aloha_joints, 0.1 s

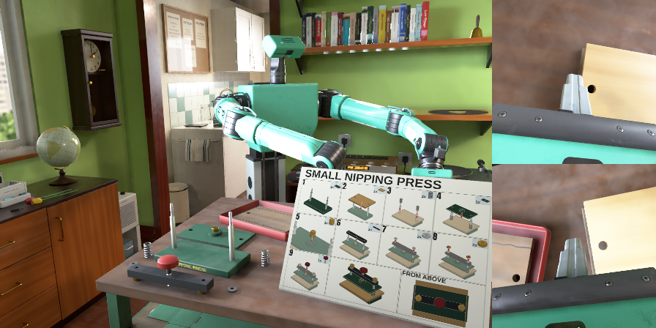R joints 88 13 -105 44 -48 90 -112, 702 -77 91, -43 37 -82, 66 75 -1, 0. L joints 80 20 -84 48 -89 52 -17, 879 133 96, 43 -38 -82, -66 -75 0, 0. Torso joints 682. Base. Camera 1766 -727 483, -93 31 -21, 32 95 -3
[1.401, 0.344, -1.465, 0.835, -1.559, 0.903, -0.291, 0.00, 1.530, 0.227, -1.826, 0.771, -0.841, 1.572, -1.951, 0.00, 0.682, 0.000, 0.000, 0.000]

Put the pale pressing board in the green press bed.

[1.371, 0.335, -1.469, 0.812, -1.567, 0.874, -0.300, 0.00, 1.494, 0.195, -1.827, 0.713, -0.854, 1.572, -1.991, 0.00, 0.682, 0.000, 0.000, 0.000]
